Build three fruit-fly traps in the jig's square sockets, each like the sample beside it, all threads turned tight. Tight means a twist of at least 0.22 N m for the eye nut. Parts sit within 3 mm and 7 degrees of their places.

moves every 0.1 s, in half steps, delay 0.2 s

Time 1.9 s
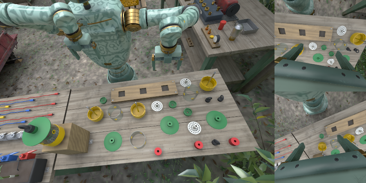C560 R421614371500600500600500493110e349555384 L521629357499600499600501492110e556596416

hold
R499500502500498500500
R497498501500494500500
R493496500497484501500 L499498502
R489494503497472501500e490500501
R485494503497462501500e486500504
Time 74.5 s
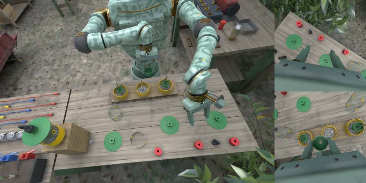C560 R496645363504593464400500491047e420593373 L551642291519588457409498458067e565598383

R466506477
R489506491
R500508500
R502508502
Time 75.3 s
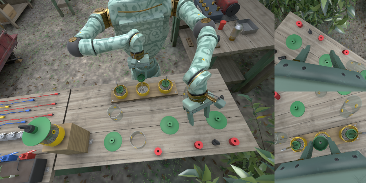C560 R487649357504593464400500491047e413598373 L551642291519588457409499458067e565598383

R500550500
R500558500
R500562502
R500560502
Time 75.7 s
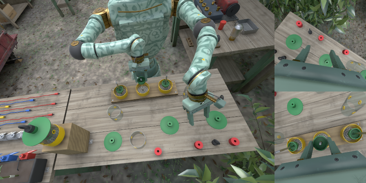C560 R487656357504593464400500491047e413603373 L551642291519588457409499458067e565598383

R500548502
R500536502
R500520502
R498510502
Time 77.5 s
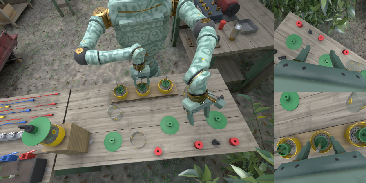C560 R488667356505593464401501488065e413611373 L551642291519588457409499458067e565598383

R517498439500480500500
R517504437500480500500
R518504435500480500500
R518504435498480500500
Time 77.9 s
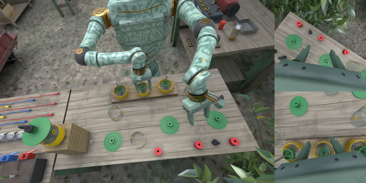C560 R491664344510593465404500473065e413612373 L551642291519588457409499458067e565598383

R517504439498480500500
R512504455498484500500
R508502473498490498500
R505500488
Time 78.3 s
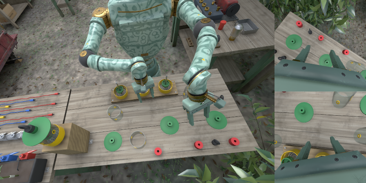C560 R495665330515593467408500460065e417616373 L551642291519588457409499458067e565598383

hold
R500498500
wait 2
B501500500
B503500500
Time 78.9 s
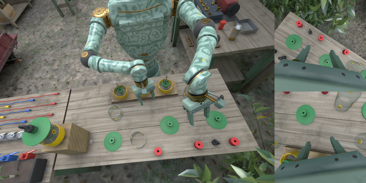C560 R496665328517593466410501457065e419617373 L551642291519588457409499458067e565598383

B506500500
B509500500
B511500500
B512501500
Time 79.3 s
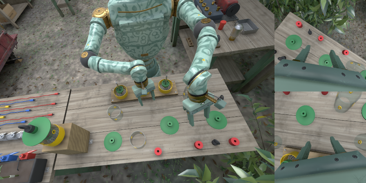C560 R496665327517593466410501457065e419617371 L551642290519588457409499458067e565598382

B514501500
B516500500
B518500500
B519501500
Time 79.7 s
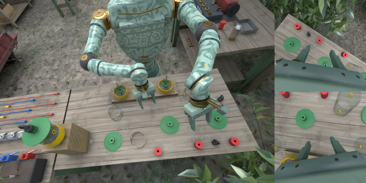C560 R496665322517593466410501457065e419617366 L552642285519588457409499458067e565598377

B520501500
B520500500
B520500500
B521501500
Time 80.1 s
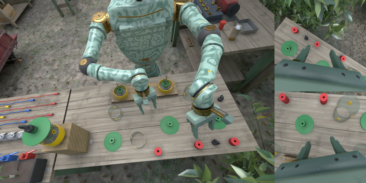C560 R497665313517593466410501457065e420617358 L553642277519588457409499458067e566598369

B521501500
B520501500
B519500500
B518500500
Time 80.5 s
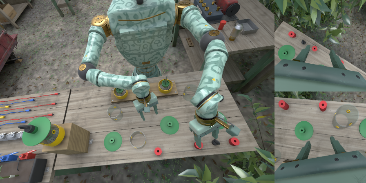C560 R498665305517593466410501457065e421617350 L553642268519588457409499458067e567598360

B516500500
B515501500
B513501500
B511500500
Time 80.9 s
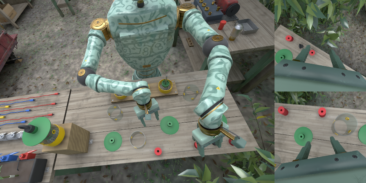C560 R499665297517593466410501457065e422617342 L554642261519588457409499458067e568598352

B509500500
B507500500
hold
hold
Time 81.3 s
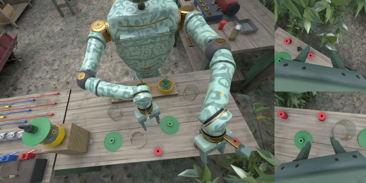C560 R500665292517593466410501457065e423617337 L555642256519588457409499458067e568598348

hold
hold
hold
R478500498 L503518512504496502500
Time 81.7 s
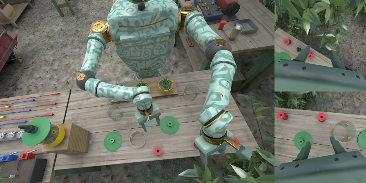C560 R500665291517593466410501457065e423617336 L555642255519588457409499458067e569598347

R456498498 L506536527508494503500
R436498497 L509548537510492505500
R426498496 L509552539510492505490
R422498495 L511556541511490507500
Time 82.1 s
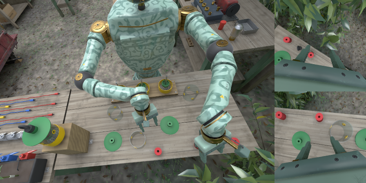C560 R495665291517593466410501457065e419617337 L555646257519590460410499456067e571599347

R422498495 L509558541513490507500
R422500493 L507558535511490507500
R422500493 L507562531512490505500
R428498496 L504558524512492505500e502522502
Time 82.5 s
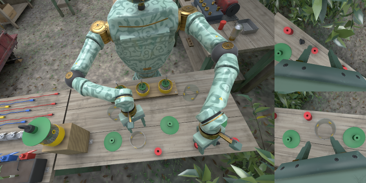C560 R477665290517593466410501457065e402618343 L558659267517594470414499449057e579605349

R436498497 L504554518509492507500e498520500
R452498498 L501538510506494504500
R468500499 L502524504504496502500
L498512502
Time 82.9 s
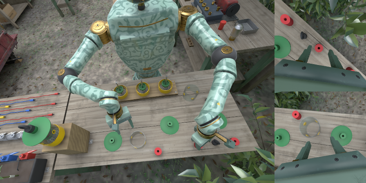C560 R464665288517593466410501457065e394618347 L558670271515596477417499444057e579609349

R496498500 L498506502
hold
hold
hold
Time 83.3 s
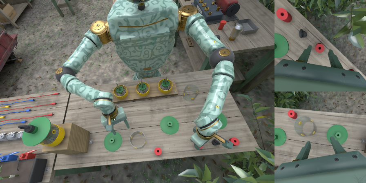C560 R460665288517593466410501457065e391618348 L558674271514597479418499442057e578611349

L500514500
L500532500
L500540500
L500536502
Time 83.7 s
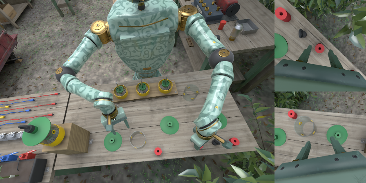C560 R460665288517593466410501457065e391618348 L558677271514597479418499442057e578612349

L500526502
L500518502
L500510500
L500504500
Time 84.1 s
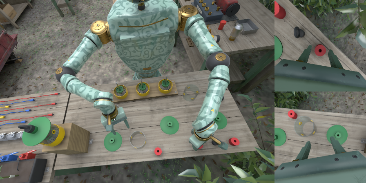C560 R460665288517593466410501457065e391618348 L558684271514597479418499442057e576616349

hold
L500500502
L500500502500500500478
hold
hold
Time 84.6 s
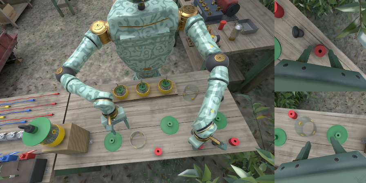C560 R460665288517593466410501457065e391618348 L558685271514597479418499442057e576617349

hold
L500486502
L498466502500498500497
L489450511500494500500
L471444530500490500500
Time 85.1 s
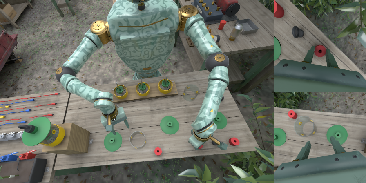C560 R460665288517593466410501457065e391618348 L558684271514597479418499442037e576617349

L454446548500486500500e524454504
L441456561500482500500e516452503
L434464569502482500500
L430466570502482500500
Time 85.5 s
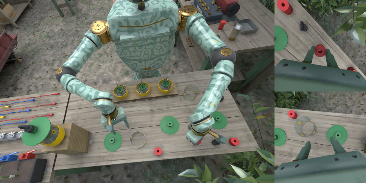C560 R460665288517593466410501457065e391618348 L553673276515597479422499437037e580609349

L430466570502482500500
L430466570502482500500
L430468570502482500500
L430468570502482500500
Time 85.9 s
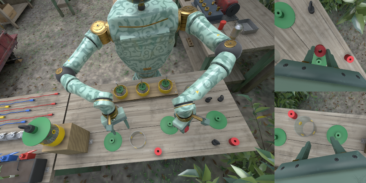C560 R460665288517593466410501457065e391618348 L539666291518597482431499427037e580600350

L430468572502482500500
L430466572500482500500e456448500
L430466570500482500500e450448502
L428466570502482500500e444450503
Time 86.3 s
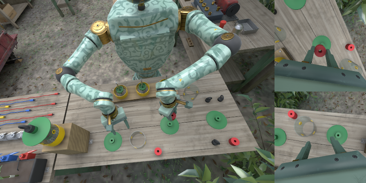C560 R460665288517593466410501457065e391618348 L524659305521597484441500419037e574592349

L430468570502482500500
L430468570502482500500
L430466570502484502500
L430466572502484502500
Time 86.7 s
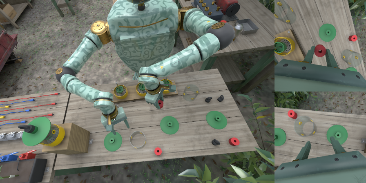C560 R460665288517593466410501457065e391618348 L509653320523597487452500412037e563581350

L430468570500482500500
L430468570500482500500
L438470563500484500500
L450476550502488500500
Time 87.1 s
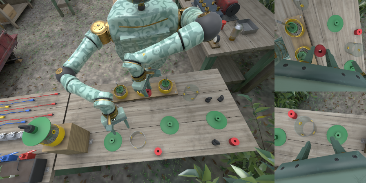C560 R460665288517593466410501457065e391618348 L495646335524597490464500407037e549572353

L465484535502492500500
L480490522500494502500
L489496511
hold
